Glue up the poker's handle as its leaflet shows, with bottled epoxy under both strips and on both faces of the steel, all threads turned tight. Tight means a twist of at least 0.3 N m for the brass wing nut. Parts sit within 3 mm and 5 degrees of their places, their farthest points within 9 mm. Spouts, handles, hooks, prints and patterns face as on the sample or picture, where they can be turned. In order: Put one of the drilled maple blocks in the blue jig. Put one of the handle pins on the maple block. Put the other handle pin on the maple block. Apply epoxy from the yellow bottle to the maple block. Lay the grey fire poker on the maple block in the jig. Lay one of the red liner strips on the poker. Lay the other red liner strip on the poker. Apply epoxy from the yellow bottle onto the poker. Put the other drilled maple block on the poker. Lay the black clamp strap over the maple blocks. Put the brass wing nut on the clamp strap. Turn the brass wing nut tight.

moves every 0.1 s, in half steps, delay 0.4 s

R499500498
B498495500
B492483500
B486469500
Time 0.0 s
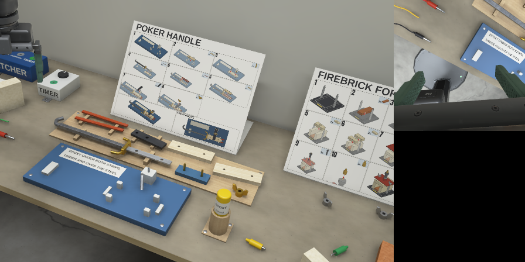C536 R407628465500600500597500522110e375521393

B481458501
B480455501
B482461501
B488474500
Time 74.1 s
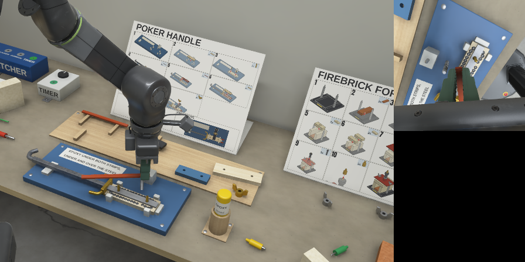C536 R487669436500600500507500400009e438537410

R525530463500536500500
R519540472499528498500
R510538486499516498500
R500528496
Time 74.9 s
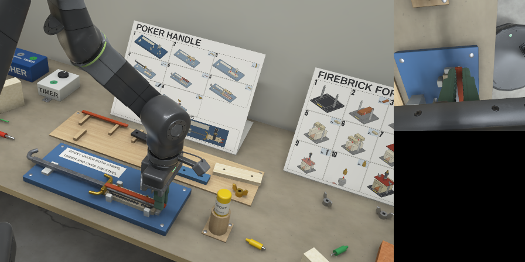C536 R497679424500600500462500407009e449542409

hold
hold
R498500501
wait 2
R498498501
hold
R498500501
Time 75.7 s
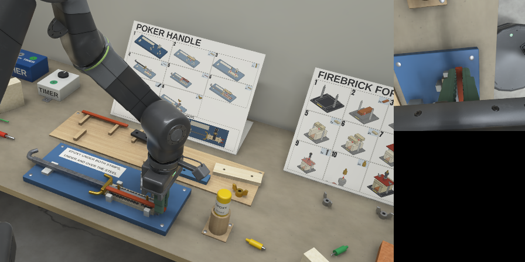C536 R497680424500600500462500407009e449543410

R497506499
R497514499
R497516499
R497514499
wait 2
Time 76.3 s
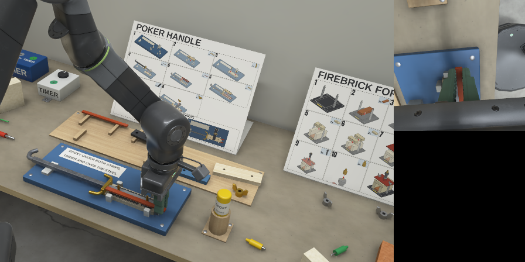C536 R497681424500600500462500407009e450543410

R500502500500500500510
R500502500500500500508
hold
hold
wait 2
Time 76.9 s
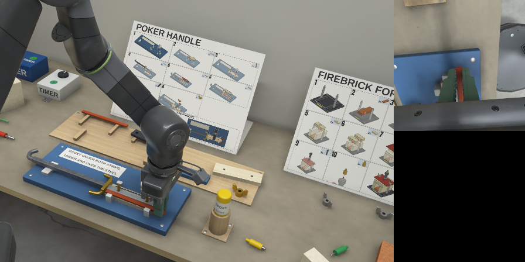C536 R497683424500600500462500407009e451544411

hold
hold
R497480499
R497462503
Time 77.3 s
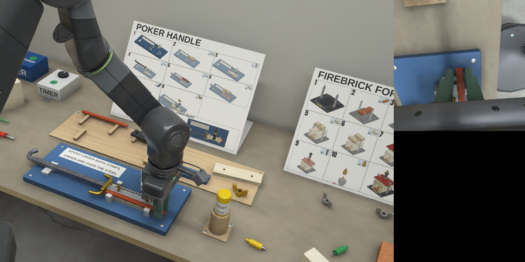C536 R497683424500600500462500407017e452545411

R490446519500500500503
R482442539
R473452565
R466472587
R462488599500500500503
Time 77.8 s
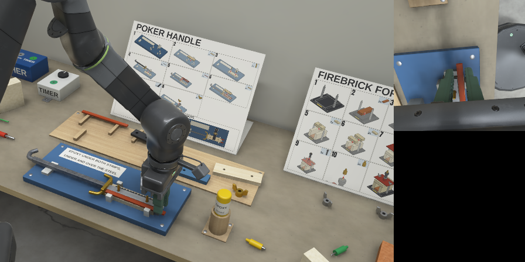C536 R496677425500600500462500407017e447541409

R460496600
R458498601
R458500601
R460500600
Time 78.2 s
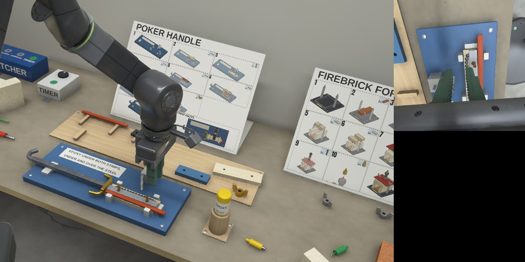C536 R490670442500600500462500407020e439539414

R459498598
R459498598
R459498598
R460500600
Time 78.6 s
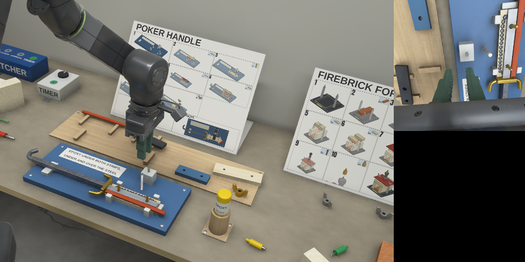C536 R482670464500600499462499407020e434542425

R460500600
R461504597
R462510595
R468530580
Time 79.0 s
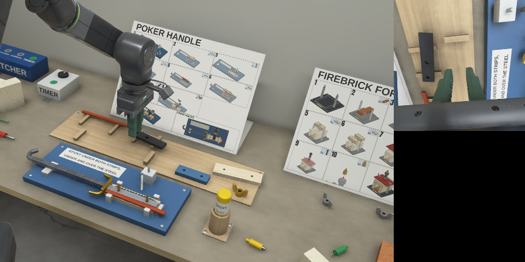C536 R474670486500600499462499407020e429548435

R474546563
R485546535
R492534514
R497518499
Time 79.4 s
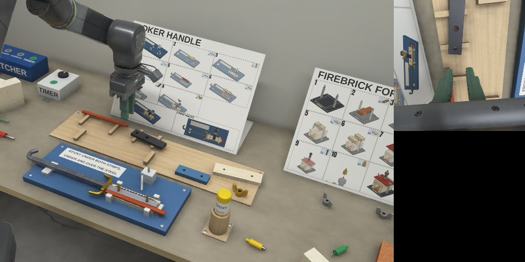C536 R466674507500600499462499407020e425557446

hold
hold
R499498498
hold
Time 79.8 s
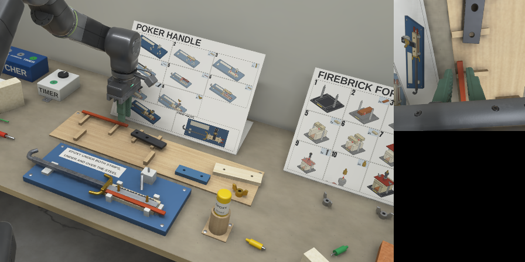C536 R464681511500600500462500407020e425563451

hold
R499498496
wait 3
R499510496
R499520496
R499524496
R499520498
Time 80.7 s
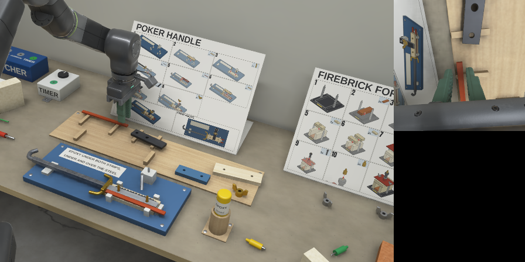C536 R464681511500600500462500407020e425563451

R499512498
hold
hold
hold
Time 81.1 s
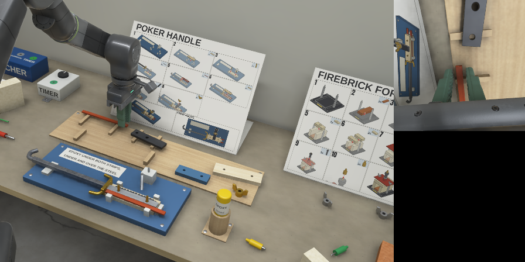C536 R464686510500600500462500407020e426565453

R499498498500498500480
hold
hold
hold
hold
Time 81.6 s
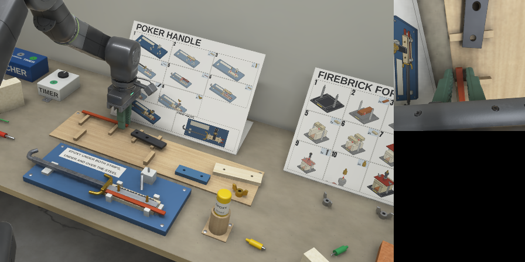C536 R464686511500600500463500407020e426566453

hold
R497488499
R497470497
R501448491
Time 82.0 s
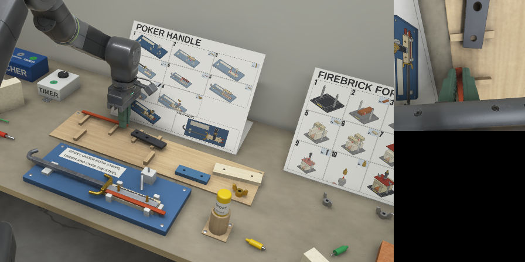C536 R464686511500600500463500407009e426566453

R508426480
R517422460
R529434434
R537458414
R541480404
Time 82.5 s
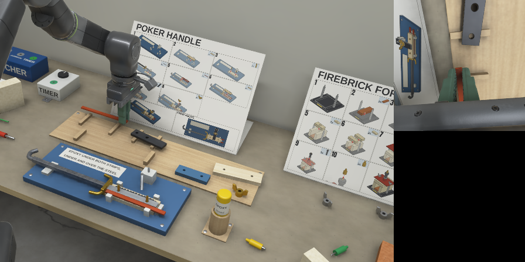C536 R465679510500600500463500407009e425559449

R543492401
R543498401
R543498401
R543498401
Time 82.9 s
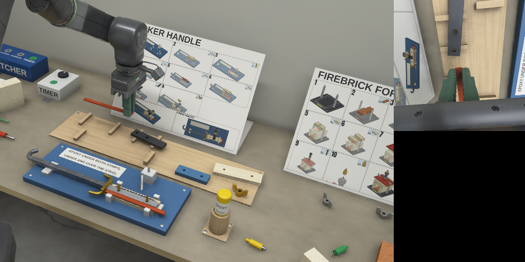C536 R472667493500600500463500407009e428549437

R542498399500502500500
R542500399
R543498401
R543498401
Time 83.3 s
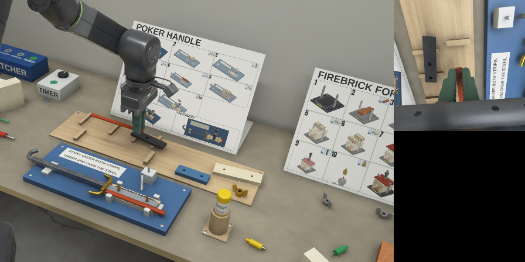C536 R480667474500600500463500407009e433543427

R543502401
R543510401
R537526414
R528546432
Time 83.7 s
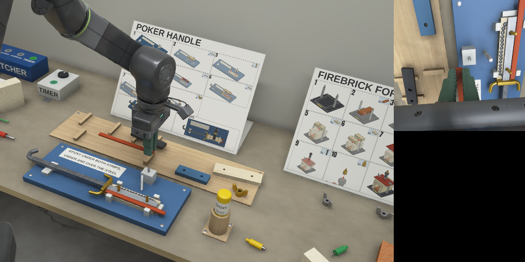C536 R489667453499600500462500407009e438540417

R518554457
R508546480
R500528494
R497512499
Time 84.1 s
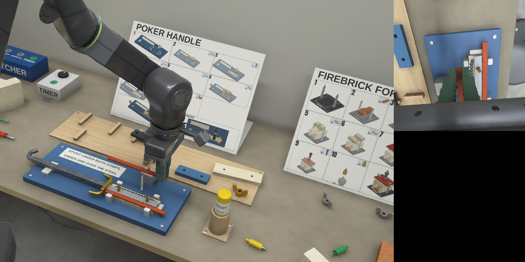C536 R498671434499600501462500407009e446541411

hold
hold
hold
hold
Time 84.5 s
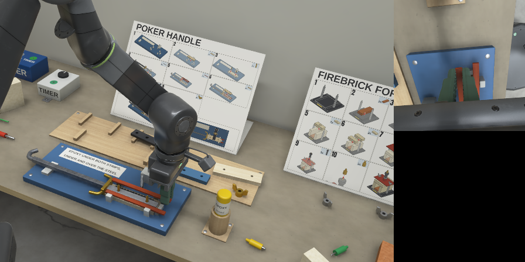C536 R500680430500600500462500407009e450544412

hold
R498498501
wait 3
R497506499
R497514499
R499518498
R500514500
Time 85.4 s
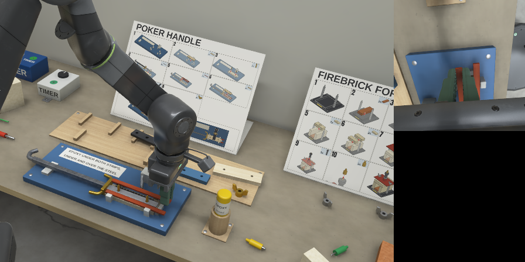C536 R500680430500600500462500407009e450544413

hold
hold
R497502499500500500510
R497502499500500500508
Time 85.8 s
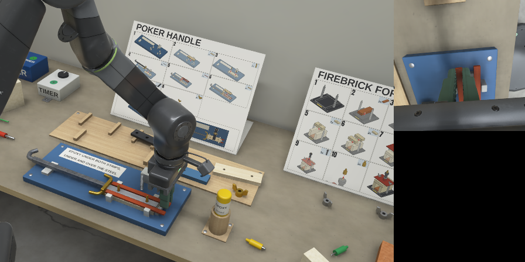C536 R500683430500600500462500407009e452546414

hold
hold
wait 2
R498494501
R500484500
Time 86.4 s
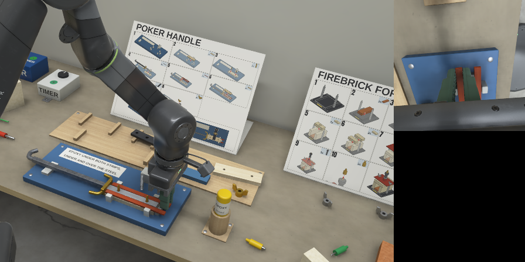C536 R500683430499600500462500407019e452547414

R500474500
R497470499
R497472499
R497482499
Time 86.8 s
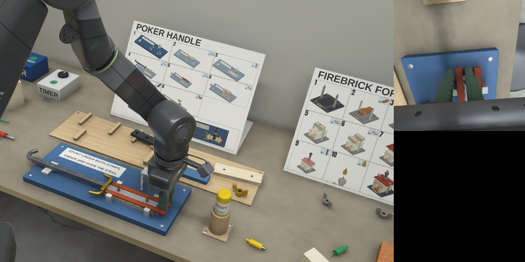C536 R499683430499600500462500407017e451546414

hold
hold
R500484500500500500526
R504466499
